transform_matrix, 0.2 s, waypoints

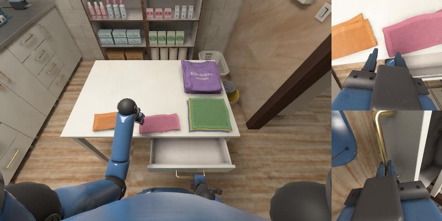R 250 -170 711, 53 0 -85, 85 1 53, 11. L 507 159 903, 28 0 -96, -33 -94 -10, 49. Base. Head 0 55. Camera 103 0 1582, 57 0 -82, 0 -100 0
right matrix: -0.003 0.849 0.529 0.250 1.000 0.005 -0.003 -0.170 -0.006 0.529 -0.849 0.711; gripper: 0.011
left matrix: 0.903 -0.329 0.277 0.507 -0.342 -0.940 0.002 0.159 0.260 -0.096 -0.961 0.903; gripper: 0.049
base: 0.000 0.000 0.000
head: -0.002 0.960

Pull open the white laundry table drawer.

right matrix: -0.003 0.858 0.514 0.233 1.000 0.005 -0.003 -0.170 -0.005 0.514 -0.858 0.711; gripper: 0.000
left matrix: 0.903 -0.329 0.277 0.507 -0.343 -0.939 0.002 0.159 0.260 -0.097 -0.961 0.903
